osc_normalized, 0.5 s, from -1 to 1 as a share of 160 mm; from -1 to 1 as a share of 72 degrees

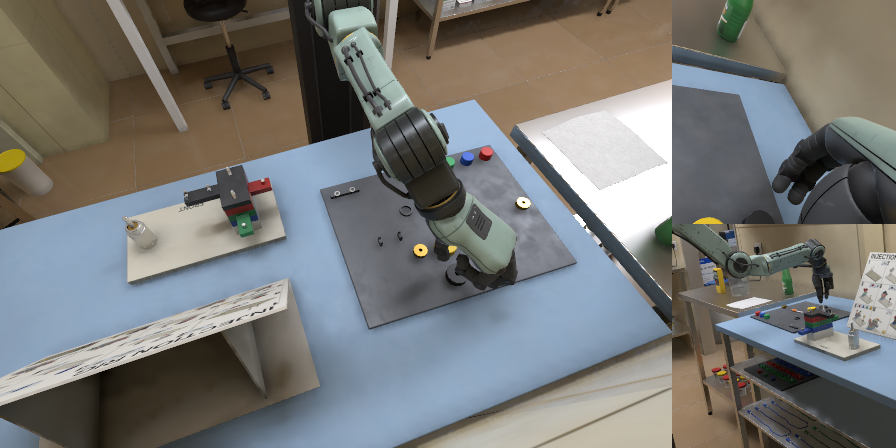R 650 382 64, 0 0 -100, 31 95 0, 48, tips 19 23 148, 31 90 150, 8 90 149, -13 49 80. Base. Camera 936 246 600, -51 -14 -85, -20 98 -4

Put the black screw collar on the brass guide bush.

[-0.002, -0.005, -0.224, -0.001, -0.003, 0.002, 0.16, 0.000, 0.000, 0.000, 0.000, 0.000, 0.000, 0.000, 0.000, 0.000, 0.000, 0.000, 0.000, 0.000, 0.000, 0.000]
